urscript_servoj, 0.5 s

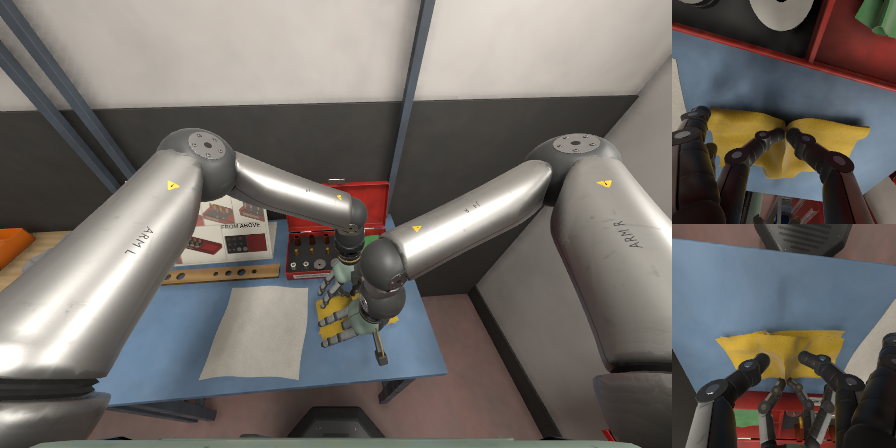R joints 99 19 -114 134 -70 -18 98, 358 -68 86, 17 4 -98, -25 97 0, 32, tips 0 -25 145, 23 103 129, 0 24 146, -23 101 131. L joints 101 -3 -128 86 -50 23 -75, 470 -41 37, -16 -3 -99, 25 -97 -1, 0, tips 0 11 146, 23 -86 141, 0 -6 148, -23 -86 141. Torso joints 790. Base. Head 0 45. Camera 137 -1 669, 70 0 -71, 0 -100 0
servoj([1.7361, 0.3299, -1.9854, 2.3443, -1.2262, -0.3093, 1.7128]) # right
rq_move(191) # right
set_thumb([0.000, -0.025, 0.145]) # right
set_index([0.023, 0.103, 0.129]) # right
set_middle([0.000, 0.024, 0.146]) # right
set_ring([-0.023, 0.101, 0.131]) # right
servoj([1.7640, -0.0553, -2.2294, 1.4938, -0.8794, 0.3993, -1.3159]) # left
rq_move(255) # left
set_thumb([0.000, 0.011, 0.146]) # left
set_index([0.023, -0.086, 0.141]) # left
set_middle([0.000, -0.006, 0.148]) # left
set_ring([-0.023, -0.086, 0.141]) # left
set_torso([0.790])
set_base([0.000, 0.000, 0.0000])
set_head([0.0002, 0.7854])

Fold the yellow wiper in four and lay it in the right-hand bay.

rq_move(192) # right
set_thumb([0.000, -0.025, 0.144]) # right
set_index([0.023, 0.103, 0.130]) # right
set_middle([0.000, 0.024, 0.147]) # right
set_ring([-0.023, 0.103, 0.128]) # right
servoj([1.7770, -0.0556, -2.2357, 1.4573, -0.8856, 0.4364, -1.3458]) # left
set_thumb([0.000, 0.004, 0.143]) # left
set_index([0.023, -0.087, 0.141]) # left
set_middle([0.000, 0.003, 0.143]) # left
set_ring([-0.023, -0.087, 0.140]) # left
